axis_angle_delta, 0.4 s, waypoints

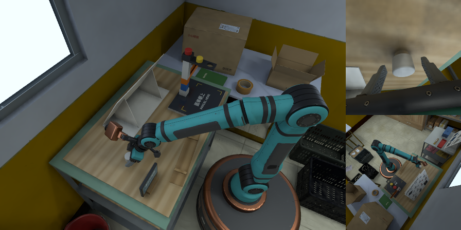R 660 263 45, 46 21 -86, -40 92 0, 75. Base. Camera 297 618 959, 25 -58 -78, -90 -43 4

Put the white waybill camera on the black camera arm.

position: 0.0 0.0 0.0; rotation: 0.32 0.29 -0.90 0.3; gripper: 3.3
base: 0.1 0.1 0.0
